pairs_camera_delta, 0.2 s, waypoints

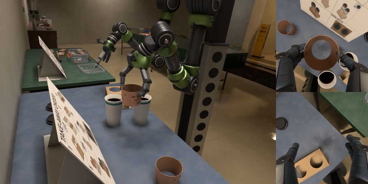R -232 -186 1200, -47 77 43, 22 -37 90, 126, tips 0 -72 146, 12 72 146, -12 71 146. L -24 -10 747, -24 97 9, -83 -25 50, 78, tips 0 47 145, 12 -47 147, -12 -48 147. Base. Camera 520, 6 -92 -39

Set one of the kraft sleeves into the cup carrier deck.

R: position x=+0 y=+0 z=+0 rotation rx=-0.1 ry=+0.0 rz=+0.0 thumb thumb_x=+0 thumb_y=-1 thumb_z=+0 index index_x=+0 index_y=+0 index_z=+0 middle middle_x=+0 middle_y=+0 middle_z=+0 | L: position x=-40 y=-26 z=+52 rotation rx=+0.2 ry=-0.2 rz=+0.3 grip=-15 thumb thumb_x=+0 thumb_y=-16 thumb_z=-1 index index_x=+0 index_y=+12 index_z=+0 middle middle_x=+0 middle_y=+14 middle_z=+0 | base forward=+0 left=+0 turn_left=+0.0
